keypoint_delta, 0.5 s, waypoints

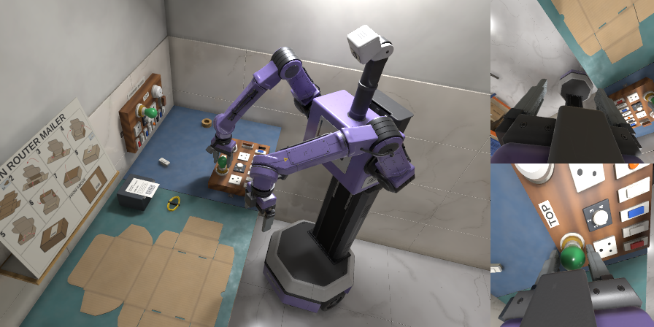R -20 1064 1109, 0 100 1, 91 0 -42, 53. L 106 889 689, 0 100 0, -50 0 87, 94. Base. Camera 1162, 5 69 72, 100 -7 0

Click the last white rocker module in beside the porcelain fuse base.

R501473501492499457504500538 L500500500500499501500499501 B500500500
